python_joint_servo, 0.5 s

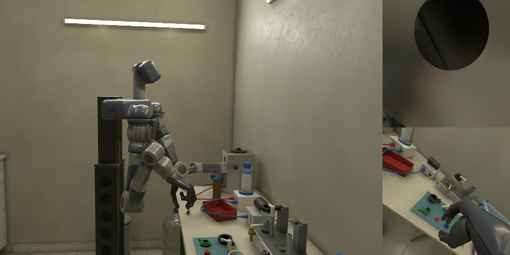R joints 107 13 -43 130 51 -115 -40, 270 -370 194, 1 0 -100, 99 16 1, 23, tips 15 28 124, 24 66 126, 7 66 125, -10 40 66, -21 40 59. L joints -22 34 61 64 -90 -66 100, 473 485 43, 11 43 -90, 33 -87 -37, 7, tips 12 -39 123, 24 -60 125, 5 -61 126, -10 -41 57, -22 -41 52. Torso joints 594. Base. Camera 326 -1551 622, -2 99 -10, 100 3 2
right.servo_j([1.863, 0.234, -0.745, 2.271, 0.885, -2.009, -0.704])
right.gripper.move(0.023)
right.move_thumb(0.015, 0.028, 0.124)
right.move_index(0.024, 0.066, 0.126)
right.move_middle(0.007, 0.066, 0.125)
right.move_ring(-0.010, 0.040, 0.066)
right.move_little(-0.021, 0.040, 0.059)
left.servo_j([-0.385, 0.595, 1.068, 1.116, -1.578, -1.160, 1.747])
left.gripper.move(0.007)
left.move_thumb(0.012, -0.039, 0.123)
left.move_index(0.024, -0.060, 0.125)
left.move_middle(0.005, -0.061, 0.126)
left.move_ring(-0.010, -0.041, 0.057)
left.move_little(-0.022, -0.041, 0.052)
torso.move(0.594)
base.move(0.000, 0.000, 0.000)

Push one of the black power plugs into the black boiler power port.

right.servo_j([1.859, 0.236, -0.748, 2.269, 0.882, -2.006, -0.700])
right.move_middle(0.007, 0.065, 0.125)
left.servo_j([-0.379, 0.615, 1.051, 1.089, -1.586, -1.151, 1.755])
left.gripper.move(0.000)
left.move_thumb(0.022, -0.082, 0.094)
left.move_index(0.019, -0.033, 0.113)
left.move_middle(0.004, -0.032, 0.109)
left.move_ring(-0.010, -0.044, 0.056)
left.move_little(-0.021, -0.041, 0.051)
base.move(0.000, 0.000, -0.001)
